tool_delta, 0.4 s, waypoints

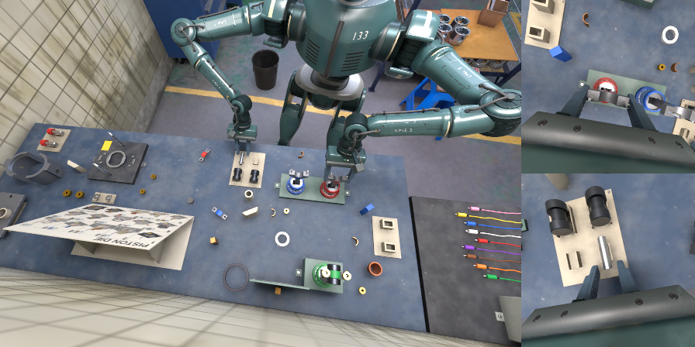R -107 852 487, -6 91 -41, -99 0 14, 32. L 233 739 313, -4 95 -32, -99 0 13, 66. Base. Camera 1697, -3 91 41, 100 4 0

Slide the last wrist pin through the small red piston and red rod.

R500500500501501499468 L500500499500500500488 B500500500
